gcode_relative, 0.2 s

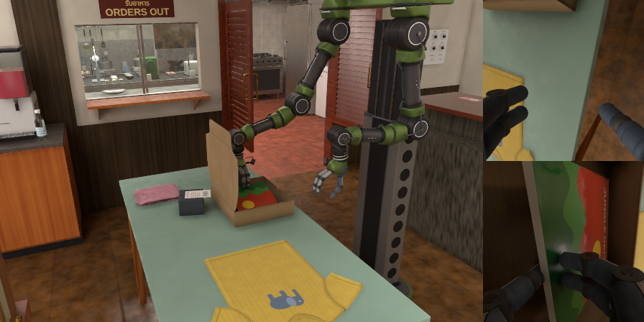R 584 -160 74, 3 68 -74, 3 74 68, 7, tips 0 -19 147, 12 5 142, -12 5 143. L 389 188 144, 50 0 -87, -87 0 -50, 73, tips 0 46 145, 12 -44 147, -12 -44 147. Base. Camera 1280 1350 805, -39 -86 -34, -91 42 -2

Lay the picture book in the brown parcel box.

T1 G91 G1 X0.1 Y-0.1 Z-1.1 A-0.5 B0.1 C-0.1 S0.0
T1 M100 (thumb) 0.0 1.0 -0.8
T1 M100 (index) 0.0 0.1 1.6
T1 M100 (middle) 0.0 1.0 1.3
T2 G91 G1 X0.0 Y0.0 Z0.0 A0.0 B0.0 C0.0 S73.3
